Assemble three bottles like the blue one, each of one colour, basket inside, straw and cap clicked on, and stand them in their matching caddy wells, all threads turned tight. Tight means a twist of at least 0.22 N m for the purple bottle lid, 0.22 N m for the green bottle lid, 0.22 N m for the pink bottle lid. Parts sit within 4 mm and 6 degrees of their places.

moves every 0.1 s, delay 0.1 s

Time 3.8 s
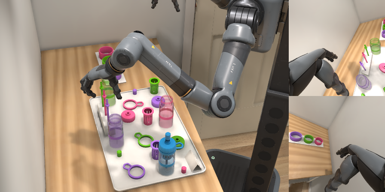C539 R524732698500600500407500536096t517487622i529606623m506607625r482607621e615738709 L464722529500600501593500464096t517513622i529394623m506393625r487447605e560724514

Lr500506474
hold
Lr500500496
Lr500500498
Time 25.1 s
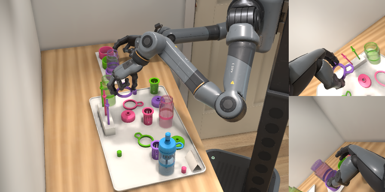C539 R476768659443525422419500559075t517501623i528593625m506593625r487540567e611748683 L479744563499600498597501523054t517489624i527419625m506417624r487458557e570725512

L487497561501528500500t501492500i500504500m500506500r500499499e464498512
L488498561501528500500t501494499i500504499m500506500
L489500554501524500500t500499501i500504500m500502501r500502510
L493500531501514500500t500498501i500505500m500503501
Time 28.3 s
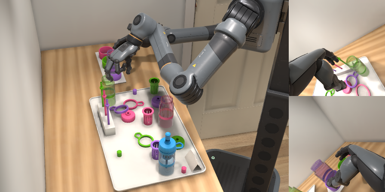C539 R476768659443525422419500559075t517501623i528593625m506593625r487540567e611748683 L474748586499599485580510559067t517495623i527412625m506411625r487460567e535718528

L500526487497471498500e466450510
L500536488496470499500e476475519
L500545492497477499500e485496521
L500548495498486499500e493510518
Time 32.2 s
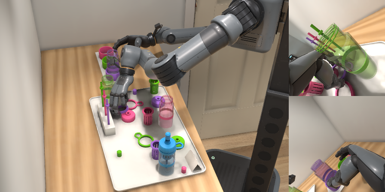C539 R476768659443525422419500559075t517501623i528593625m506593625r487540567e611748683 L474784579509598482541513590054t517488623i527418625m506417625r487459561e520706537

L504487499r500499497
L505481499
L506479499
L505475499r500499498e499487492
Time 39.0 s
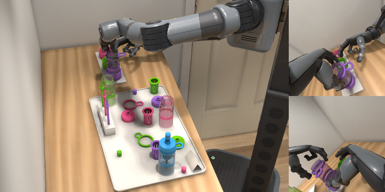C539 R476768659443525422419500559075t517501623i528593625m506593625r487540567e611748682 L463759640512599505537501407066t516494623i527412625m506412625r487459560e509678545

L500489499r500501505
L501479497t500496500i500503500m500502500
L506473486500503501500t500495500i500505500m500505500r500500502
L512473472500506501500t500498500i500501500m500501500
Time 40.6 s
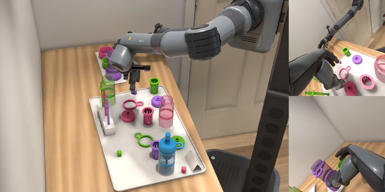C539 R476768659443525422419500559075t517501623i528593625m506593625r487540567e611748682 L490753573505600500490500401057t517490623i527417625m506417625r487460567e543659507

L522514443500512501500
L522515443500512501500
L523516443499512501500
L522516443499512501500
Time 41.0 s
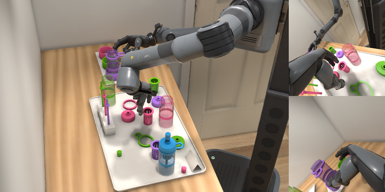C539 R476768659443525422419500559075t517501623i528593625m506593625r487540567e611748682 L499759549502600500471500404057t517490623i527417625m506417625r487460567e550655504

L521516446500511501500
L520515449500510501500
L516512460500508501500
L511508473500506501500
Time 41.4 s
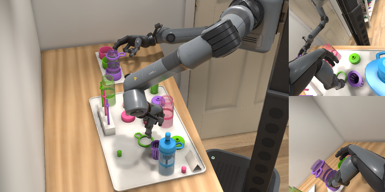C539 R476768659443525422419500559075t517501623i528593625m506593625r487540567e611748682 L508766525500600499456500410057t517490623i527417625m506417625r487460567e553654503

L506504487
hold
hold
hold
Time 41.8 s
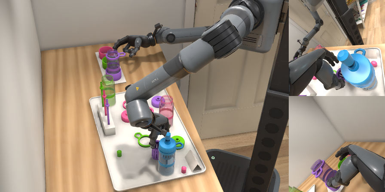C539 R476768659443525422419500559075t517501623i528593625m506593625r487540567e611748682 L511768518499600500451499413057t517490623i527417625m506417625r487460567e553654503

L499500500500501500500
L499503500
L498508500
L498512500
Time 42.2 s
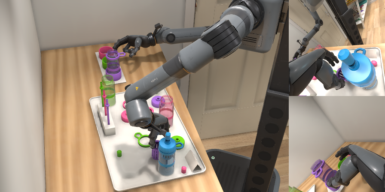C539 R476768659443525422419500559075t517501623i528593625m506593625r487540567e611748682 L511768518499600500451499413057t517490623i527417625m506417625r487460567e553655503

L498515500500501500500
L499515500
L500513500
L501509500
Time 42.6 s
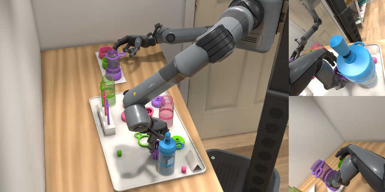C539 R476768659443525422419500559075t517501623i528593625m506593625r487540567e611748682 L510774518500600500450500413057t517490623i527417625m506417625r487460567e549659503

L501505500
hold
hold
Lt500497500i500502500m500502500
Lt500495500i500505500m500505500
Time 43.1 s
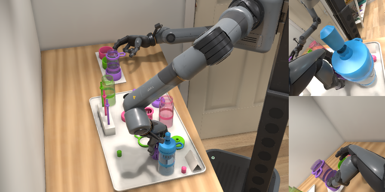C539 R476768659443525422419500559075t517501623i528593625m506593625r487540567e611748682 L510777518499600500450499414056t517490623i527417625m506417625r487460567e548660503

Lt500495500m500505500
Lt500495500i500505500m500505500
Lt500496500i500505500m500505500
Lt500496500i500505500m500505500
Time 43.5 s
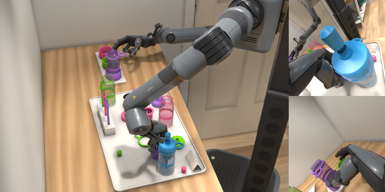C539 R476768659443525422419500559075t517501623i528593625m506593625r487540567e611748682 L510777518499600500450499413045t517484623i526422625m506423625r487460567e548660503

Lt500497500i500505500m500505500
Lt500497500i500505500m500505500
Lt500497500i500505500m500505500
Lt500496500i500505500m500505500
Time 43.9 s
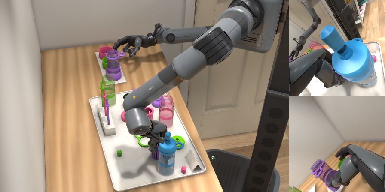C539 R476768659443525422419500559075t517501623i528593625m506593625r487540567e611748682 L510777518499600500450499413036t517481623i526428625m506429625r487460567e548660503

Lt500501500i500502500m500505500
Lt500498500m500501500r500500499
Lt501495499m500501499r500500497
Lt501493499i500502499m500501499
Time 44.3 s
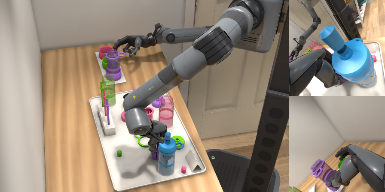C539 R476768659443525422419500559075t517501623i528593625m506593625r487540567e611748682 L510777518499600500450499413034t517481624i526430625m506431625r487460567e548660503

Lm500502499r500500497
Li500503499m500503499r500500497
Lt500496500i500503500
L500499501r500499498
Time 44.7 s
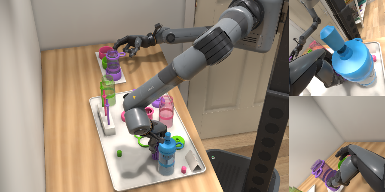C539 R476768659443525422419500559075t517501623i528593625m506593625r487540567e611748682 L510777518499600500450499413032t517479623i526430624m506431625r487460563e548660503

L499492502
L498483504500499500500
L494476515500496500500
L490472528500494500500
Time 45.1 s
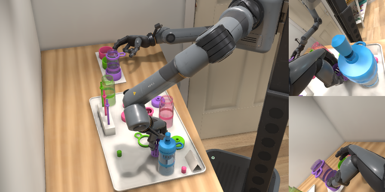C539 R476768659443525422419500559075t517501623i528593625m506593625r487540567e611748682 L510772519500600500451499413033t517480624i526430625m506431625r487459561e550658503

L486472539500492500500
L482474546500491500500
L481477550500490500500
L480479551501489500500
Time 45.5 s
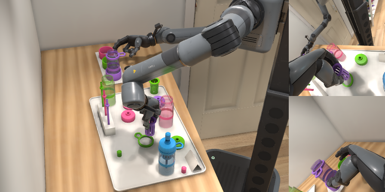C539 R476768659443525422419500559075t517501623i528593625m506593625r487540567e611748682 L503760537499600499462499407033t517480624i526430625m506431625r487459561e553653503

L480481551501489500500
L480483551501489500500
L480483552501489501500
L480484552500489501500
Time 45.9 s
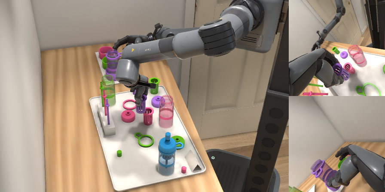C539 R476768659443525422419500559075t517501623i528593625m506593625r487540567e611748682 L494753559500600500478500402033t517480624i526430625m506431625r487459561e551654504

L480485552500489500500
L480485552501489500500e478509509
L479486552501489500500e476509511
L480487553501489501500e474510514
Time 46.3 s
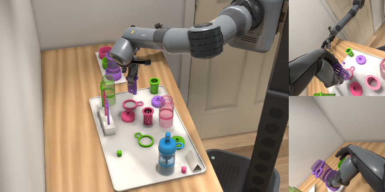C539 R476768659443525422419500559075t517501623i528593625m506593625r487540567e611748682 L485746581500600500494500400033t517480624i526430625m506431625r487459561e543658507

L480488553500489501500
L480488553500489501500
L480489552501488500500
L479490553501488500500
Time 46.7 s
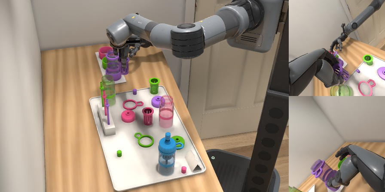C539 R476768659443525422419500559075t517501623i528593625m506593625r487540567e611748682 L477741604500600500510500400033t517480624i526430625m506431625r487459561e531663514

L479492553500488500500e470508532
L479494552500489501500
L480496550500489501500
L482499546500490501500
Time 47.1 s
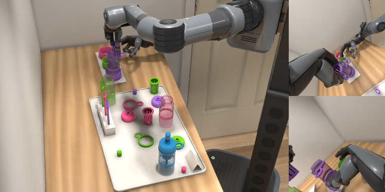C539 R476768659443525422419500559075t517501623i528593625m506593625r487540567e611748682 L468737627500600500526500404033t517480624i526430625m506431625r487459561e518667527

L486503535500492501500
L491507521500495500500
L495507509500497500500
hold
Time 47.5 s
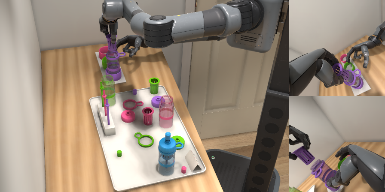C539 R476768659443525422419500559075t517501623i528593625m506593625r487540567e611748682 L463738641500600500536500407033t517480624i526430625m506431625r487459561e511671540

hold
hold
hold
L500502500
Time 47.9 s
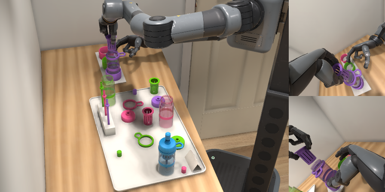C539 R476768659443525422419500559075t517501623i528593625m506593625r487540567e611748682 L462739641500600500536500407033t517480624i526430625m506431625r487459561e510672540

L501504500
L501505500
L501504500
L500505500
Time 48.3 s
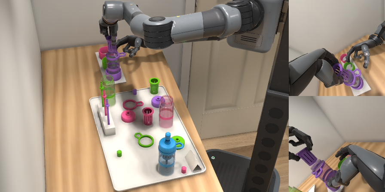C539 R476768659443525422419500559075t517501623i528593625m506593625r487540567e611748682 L462740641500600500536500407033t517480624i526430625m506431625r487459561e510672540

L500505500
L500505500
L500505500
L501505500
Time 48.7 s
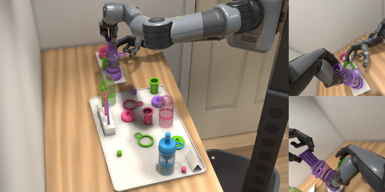C539 R476768659443525422419500559075t517501623i528593625m506593625r487540567e611748682 L462743641500600500536500407033t517480624i526430625m506431625r487459561e510673541

L500504500
L500504500
L500505500
hold
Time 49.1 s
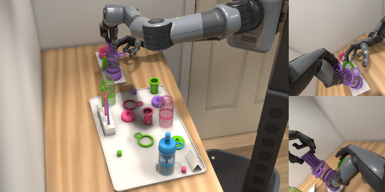C539 R476768659443525422419500559075t517501623i528593625m506593625r487540567e611748682 L462745641500600500536500407033t517480624i526430625m506431625r487459561e510674541

hold
hold
L501503499t500497500i500501500m500501500
L501506499t500499500i500501500m500501500
L502508499t500501500i500499500m500499500
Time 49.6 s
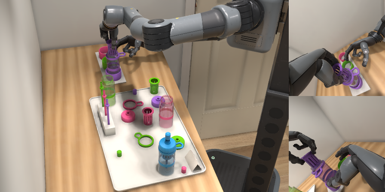C539 R476768659443525422419500559075t517501623i528593625m506593625r487540567e611748682 L463746641500600500536500407033t517480624i526430625m506431625r487459561e510675541

L501510499t500502500i500498500m500498500e501501499
L501512500t500502500i500497500m500497500e500502501
L500513500t500503500i500497500m500497500
L500515500t500503500i500497500m500497500
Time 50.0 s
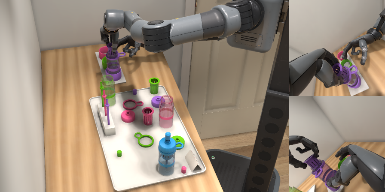C539 R476768659443525422419500559075t517501623i528593625m506593625r487540567e611748682 L463750640499600500536500407037t517482624i526428625m506429625r487459561e510676541

L500513500
L500508500t500501500i500498500m500498500r500500501
Lt500499500
Li500499500
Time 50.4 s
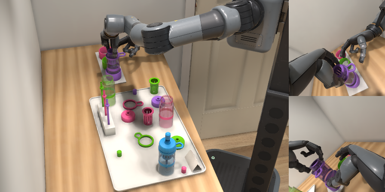C539 R476768659443525422419500559075t517501623i528593625m506593625r487540567e611748682 L463755640500600500536500407043t516485624i526425625m506426625r487459561e510679542

hold
Lt501501500i500497500m500497500
Lt501504500i500495500m500494500r500501502
Lr500501503
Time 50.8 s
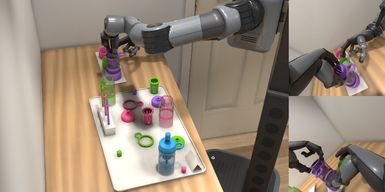C539 R476768659443525422419500559075t517501623i528593625m506593625r487540567e611748682 L463755640500600500536500407044t516485624i526424625m506425625r487459562e510679542

Lt500503500r500501504
Lt499500500
hold
R499500498 L501498500t500499500
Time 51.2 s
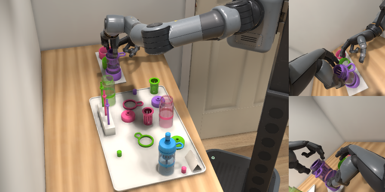C539 R476768659443525422419500559075t517501623i528593625m506593625r487540567e611748682 L463755640500600500536500407052t517488624i527419625m506419625r487460566e510679542

R494502490 L502489499
R488504482 L504480496500499501500
R484504478 L514479486500495501500
R484504477 L526484475500490500500t500503500i500497500m500498500
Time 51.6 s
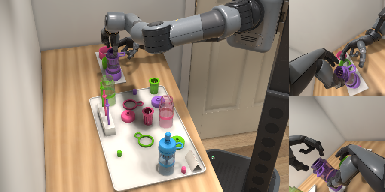C539 R473769655443525422419500559075t517501623i528593625m506593625r487540567e608748679 L464751640499600500537500407052t517487624i527419625m506419625r487460566e510677540

R487503480 L536494465501487499500t500507500i501493500m500493500
R491503484 L542503460501485500500
R492502487e491498489 L545512459500485500500
R492501489e491498492 L544517460500485499500
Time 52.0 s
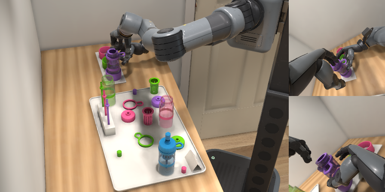C539 R467771647443525422419500559075t517501623i528593625m506593625r487540567e602747672 L478748626498600501553501415062t517492624i527414625m506414625r487460566e520674524

R495501494e494499496 L542522462500485499500
Rt500504500i500497500m500497500e498499498 L541525462500485499500
Rt500506500i500495500m500495500 L540529463500486500500
Ri500495500m500495500 L539532465500486500500
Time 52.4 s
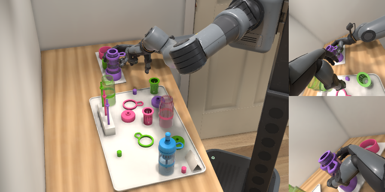C539 R465772644443525422419500559074t517501623i528592625m506593625r487540567e599747670 L496756609499600500571501429065t517494624i527412625m506412625r487460566e534675510

Rt500505500i500495500m500495500 L534536469500488499500e517508488
Rt500505500i500495500m500495500 L527538475500490499500e509512495
Rt500505500i500495500m500495500 L516534484499494500500e503516499
Rt500505500i500495500m500495500 L508526493499497500500e501516499
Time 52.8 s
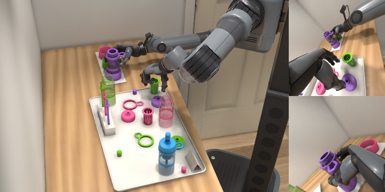C539 R465771644443525422419500559061t517508623i527586625m506586625r487540567e599747670 L511772596499600500583501444065t517494624i527412625m506412625r487460566e542678505

Rt500504500i500495500m500495500 L503514497
Rt499500500i500495500m500495500 L501504499500500500500
Rt499501500i500499500m500499500
R500500500t500512499i500496500m500496499r500500498
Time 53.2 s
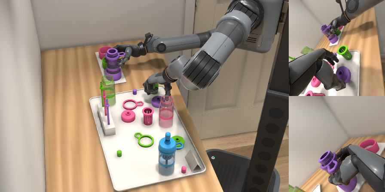C539 R465772644443525422419500559054t517511624i527581625m506581625r487540567e599747670 L513779593499600500584501446065t517494624i527412625m506412625r487460566e542683505

Rt502524497i499491499m500491498r500500497 L500501501
Rt502531494i499486498m500487496 L500508501
Rm500487497r500500497 L500516500500500499500
Rt502530494i499484498m500485497r500500497 L500519500
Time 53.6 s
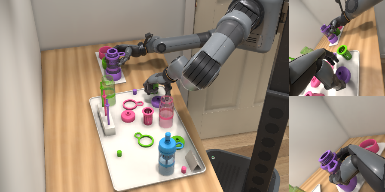C539 R465772644443525422419500559051t517513623i527581625m506581624r487540564e599747669 L513780594499600500584501446065t517494624i527412625m506412625r487460566e542684505

L500518500
Rr500500497 L500511501
Rr500500497
hold
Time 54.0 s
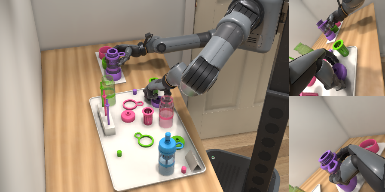C539 R465772644443525422419500559051t517513624i527580625m506580624r487540561e599747669 L513787594500600500584500446065t517494624i527412625m506412625r487460566e541689506

Rr500501498 Lt500497500i500501500m500503500
Lt500495500i500503500m500505500
hold
Rt503530494r500501499 Lt500496500i500504500m500505500
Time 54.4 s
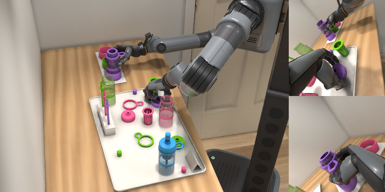C539 R465772644443525422419500559051t517513624i527580625m506580624r487541558e599747669 L513787594499600500584500446060t517491624i527414625m506416625r487460566e541689506

Lt500496500i500504500m500505500
Lt500496500i500504500m500505500
Rr500501499 Lt500501500i500504500m500500499
Li500505500
hold
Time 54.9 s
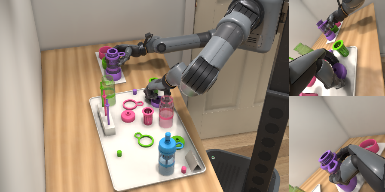C539 R465772644443525422419500559051t517513624i527580625m506580624r487542557e599747669 L513787594499600500584500446054t517490624i527419625m506419625r487460566e541689506

Lt500496500i500501500m500502500
Lt501489499i500502499m500505499r500500498
Lt501483498i500505499m500508499r500500497
Lt501483498i499507499
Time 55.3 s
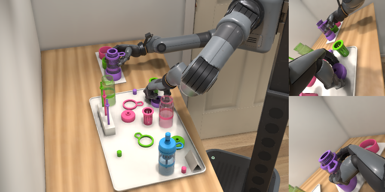C539 R465772644443525422419500559051t517513624i527580625m506580624r486543557e599747669 L513787594499600500584500446052t517488624i527420625m506420624r487460565e541689506

Lt501484498i499509499m500509499r500500497
Lr500500497
Lm500510498
Lr500500497
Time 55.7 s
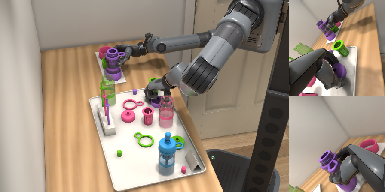C539 R465772644443525422419500559051t517513624i527580625m506580624r486543557e599747669 L513787594499600500584500446051t517487623i527421625m506420624r487460562e541689506

L500498500
L500490500
L498479502500499500500r500499498
L492466509500495500500
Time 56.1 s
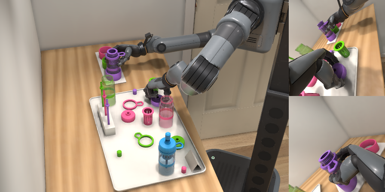C539 R465772644443525422419500559051t517513624i527580625m506580624r486543557e599747669 L513784594499600500584500446051t517488623i526421625m506420624r487460559e541688506

L484457516499491500500
L475456523499485500500r500499499
L469459530500481500500e474506519
L465463535500478500500e465514531
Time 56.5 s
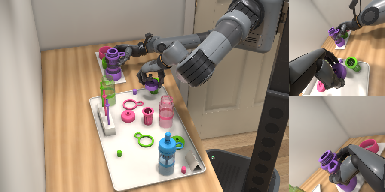C539 R465772644443525422419500559051t517513624i527580625m506580625r486543557e599747670 L505767601500600499592500461051t517488623i526421625m506420624r487459558e538683508

L462467537499477501500r500499499e462520539
L460472539499476501500e462522547
L458476540500475500500e464519554
L457479542500474500500e467516561
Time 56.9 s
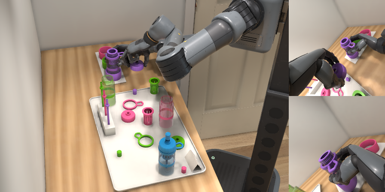C539 R465772644443525422420500559051t517513624i527580625m506580625r486543557e599747669 L488753617500600499600500495051t517488623i526421625m506420624r486457557e523690523

L456482542500473501500e473514564
L457488541500474501500e479510566
L461494537500476501500e486507563
L471502528500482501500e493505548
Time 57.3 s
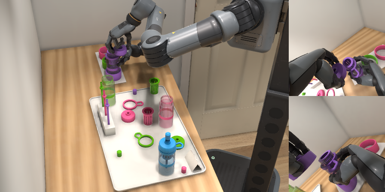C539 R465772644443525422420500559051t517513624i527580625m506580625r486543557e599747669 L470746635500600499594500533051t517488623i526421625m506420624r486457556e511696550

L482508517500489501500
L491508506500495501500
hold
hold
